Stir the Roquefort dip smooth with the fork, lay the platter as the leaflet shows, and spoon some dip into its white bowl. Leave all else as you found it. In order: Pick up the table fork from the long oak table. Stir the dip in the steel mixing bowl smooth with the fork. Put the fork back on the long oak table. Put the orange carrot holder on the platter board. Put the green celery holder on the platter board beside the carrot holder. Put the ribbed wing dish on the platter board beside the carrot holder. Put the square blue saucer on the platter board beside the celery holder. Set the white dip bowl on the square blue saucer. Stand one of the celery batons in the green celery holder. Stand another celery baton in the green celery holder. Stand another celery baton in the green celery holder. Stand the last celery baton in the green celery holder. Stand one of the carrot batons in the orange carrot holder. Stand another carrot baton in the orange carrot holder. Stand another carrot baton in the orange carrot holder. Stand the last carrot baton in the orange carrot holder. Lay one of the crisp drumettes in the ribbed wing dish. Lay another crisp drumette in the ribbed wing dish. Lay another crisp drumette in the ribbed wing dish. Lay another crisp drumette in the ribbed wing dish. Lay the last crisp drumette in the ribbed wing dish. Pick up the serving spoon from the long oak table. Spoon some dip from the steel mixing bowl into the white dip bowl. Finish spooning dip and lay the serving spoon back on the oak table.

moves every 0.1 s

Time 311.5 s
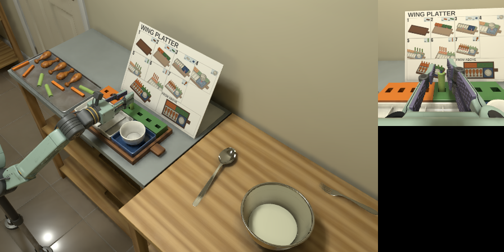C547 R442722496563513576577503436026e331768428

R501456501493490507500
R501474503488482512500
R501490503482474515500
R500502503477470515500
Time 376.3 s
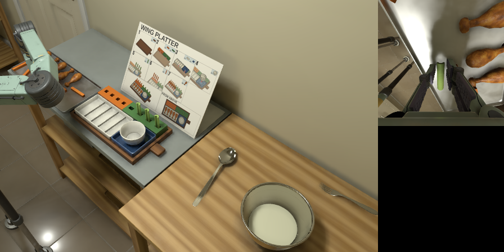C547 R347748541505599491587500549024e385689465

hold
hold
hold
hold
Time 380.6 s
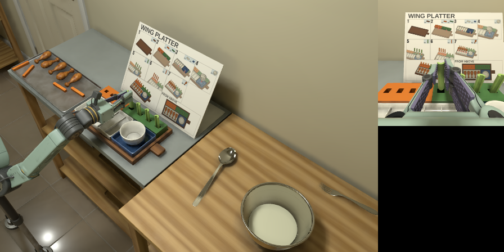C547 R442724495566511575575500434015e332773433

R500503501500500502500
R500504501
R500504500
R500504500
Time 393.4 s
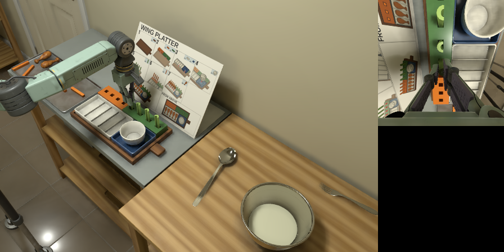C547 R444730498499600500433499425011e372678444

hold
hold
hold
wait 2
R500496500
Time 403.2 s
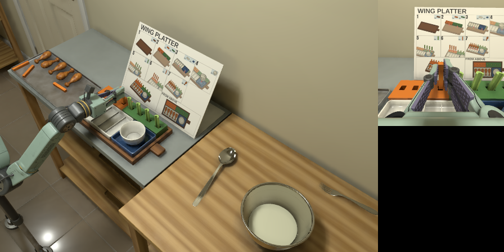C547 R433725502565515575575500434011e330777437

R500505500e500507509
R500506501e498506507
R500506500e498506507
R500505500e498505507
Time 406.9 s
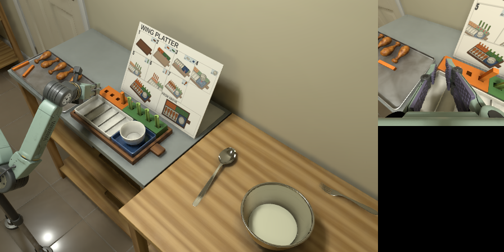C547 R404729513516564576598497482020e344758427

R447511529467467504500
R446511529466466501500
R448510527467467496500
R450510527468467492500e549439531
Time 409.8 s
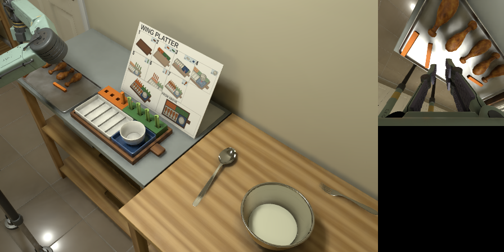C547 R328734567499599484600499493020e382674502

R479500521501520501500e499511528
R485503516501514500500e499509520
R491508510500508500500
R496511504500504500500
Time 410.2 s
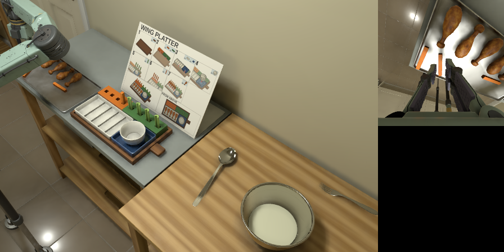C547 R322736573496599484597499474020e381677512

R499509501
R500505500
R500502500
R500501500
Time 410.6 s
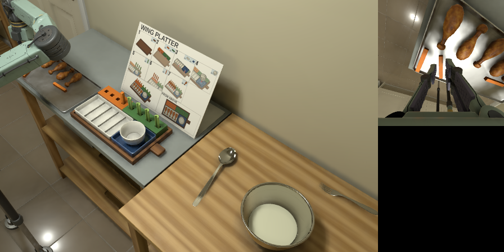C547 R322738573496599485597500474020e381678512

hold
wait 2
R500505500
R500512500
R500519500
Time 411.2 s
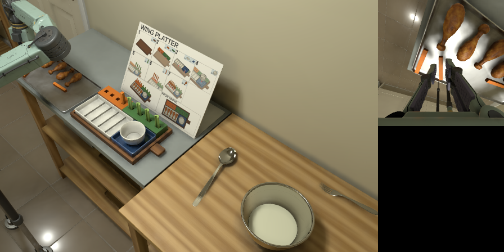C547 R322741573496599485597500474020e382679513

R500521500
R500517500
R500511501
R500505500
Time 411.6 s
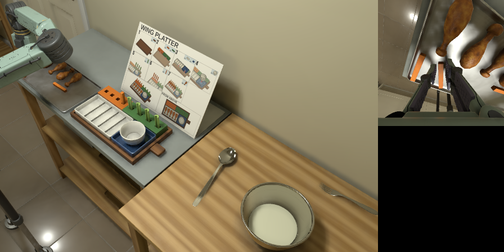C547 R322748573496599485597500474020e382682514

hold
hold
hold
R500500500500500500487
hold
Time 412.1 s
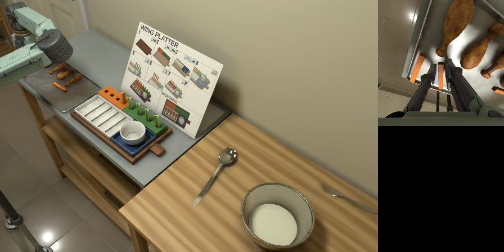C547 R322748573496599485597500474019e382682514

hold
hold
hold
hold
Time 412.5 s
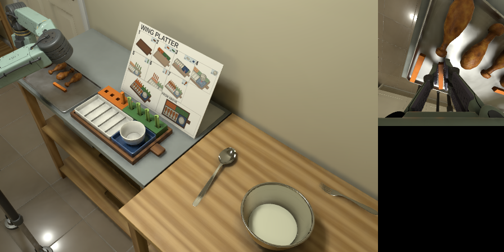C547 R322748573496599485597500474011e382682514

hold
hold
R500489500
R503477498
R516467489502502500500
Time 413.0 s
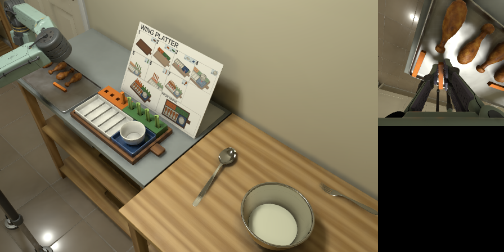C547 R323742572496599485596500474011e382680512

R531465478503504500500
R544474468503506499500
R551486463503507498500e507508430
R554492461504507498500
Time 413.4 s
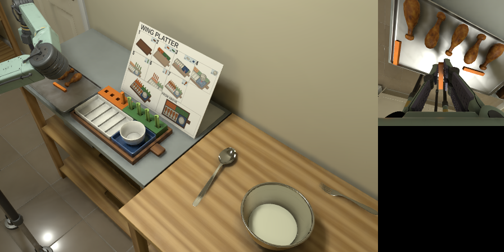C547 R342732559497600492594500465011e385679488

R557492460505507498500
R555492461507507496500
R556492462509507494500
R557492462513507492500
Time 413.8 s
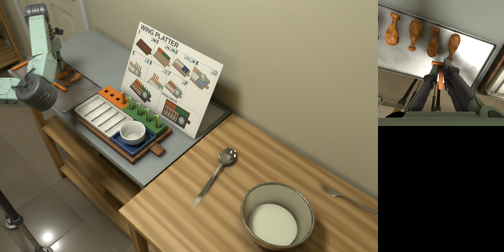C547 R366728543502600505590500456011e381686457

R558492463518508490500
R557492465524508486500
R559492466529507481500
R559491467533507478500
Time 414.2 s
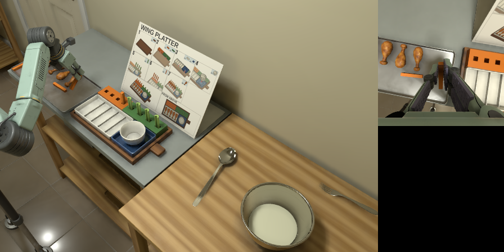C547 R391725528525588540584501446011e365706427

R560490467535507475500
R557489468534507474500
R555489469533507474500
R547490473528507477500
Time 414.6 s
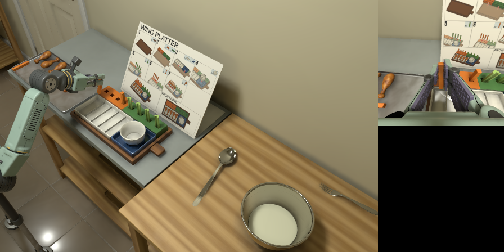C547 R415720515554546570579500439011e340746417

R538493478522506481500
R528498484517504486500
R520503489512503490500
R512509494507502494500
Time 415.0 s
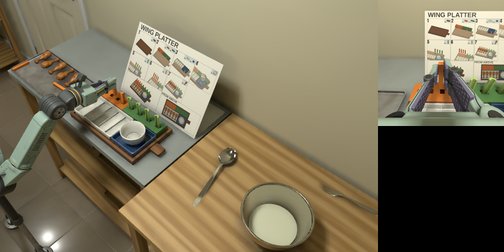C547 R426720509564518574576500435011e330767427

R505513498503501497500
R502511499e494516513
R500506500e499511512
hold
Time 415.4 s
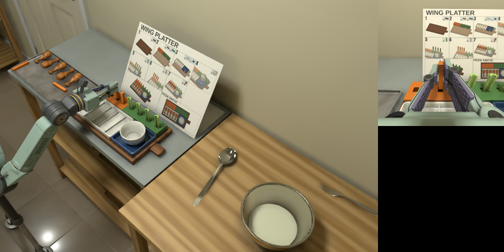C547 R427724508565516574575500434011e327774432

hold
hold
hold
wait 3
Re501504505
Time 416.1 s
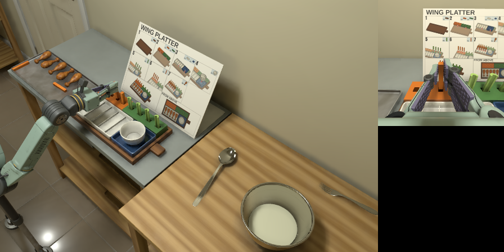C547 R427724508565516574575500434011e327774432

Re503509512
Re505512517
Re504512518
R500502500501500499500
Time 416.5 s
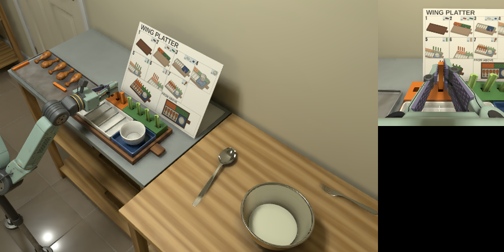C547 R427724508565516574575500434011e328779439

R500503501e499509512
R500504500e500507509
R500504500
R500503500
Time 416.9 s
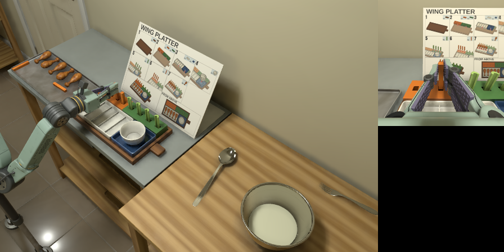C547 R427725508565515575575500434011e328782443

R500503500
R500505500
R500506500
R500506500
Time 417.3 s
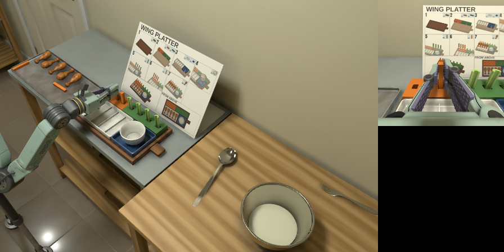C547 R427727508565515575575500434011e327783444

R500505500
R500505500
R500506500
R500506500
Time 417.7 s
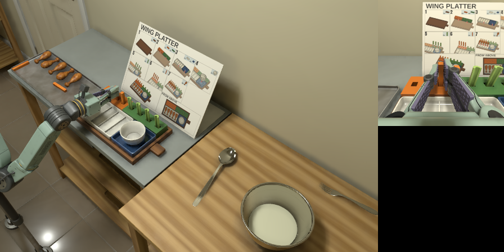C547 R427730509565515575575500434011e325784446

R500506500
R500505500
R500503500
hold
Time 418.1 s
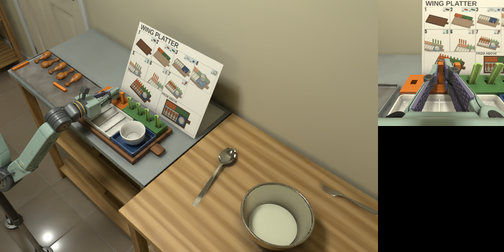C547 R427731508565515575575500434011e324786447

hold
R500500501500500500510
R500500501500500500509
hold
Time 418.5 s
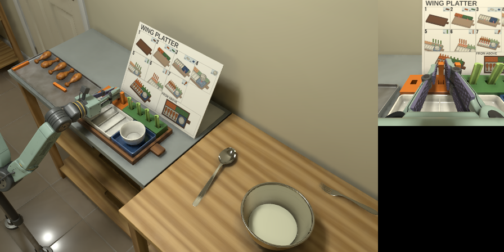C547 R427731509565515575575500434020e324786447

hold
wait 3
R499497498
R497493496e502499500
R494488493
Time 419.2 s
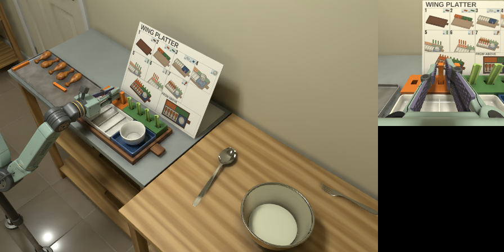C547 R426730508565515575575500434020e324785447

R492484492e504496495
R493485492e505496495
R495489494e504497496
R497494497e502497497
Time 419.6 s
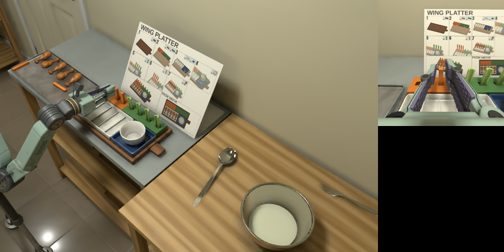C547 R423724505565515574575500434020e326784445

R499497499
hold
hold
R499501500500500500496
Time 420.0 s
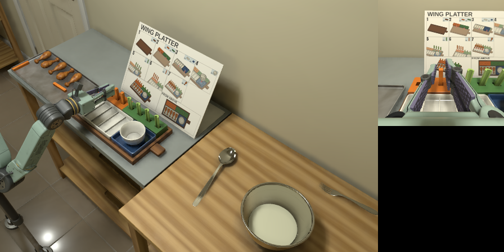C547 R423724504565515575575500434020e326783445

R496501503498498502500
R492502506495494504500e509493494
R483504511491488507500
R474506517486482510500
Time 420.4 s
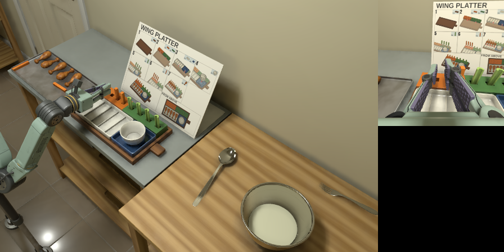C547 R417725508554527580583500444016e329780442

R464508522479476511500
R457510526474471511500
R453511528470468510500
R450511530468466508500
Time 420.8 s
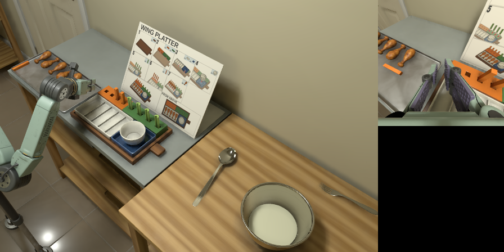C547 R399729519513564576599499484016e345760429

R450511529467466503500
R450511528467466499500
R452510528467467495500
R453509528469467491500e552436539
